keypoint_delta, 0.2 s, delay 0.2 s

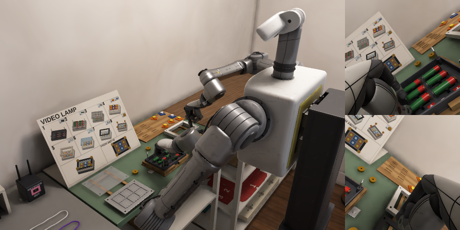R 99 712 1314, 0 100 0, -78 0 63, 0, tips 22 47 87, 19 51 134, 7 47 80, -11 43 71. L -33 779 1111, -18 97 16, 75 24 -61, 6, tips 16 -36 134, 17 -69 137, 7 -47 80, -11 -43 72. Base. Camera 830, 0 45 89, 100 -1 0

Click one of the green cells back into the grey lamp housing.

R500500500t500500500i500500500m500499501r500500500 L500512502t500499500i500501500m500500500r500500499 B500500500
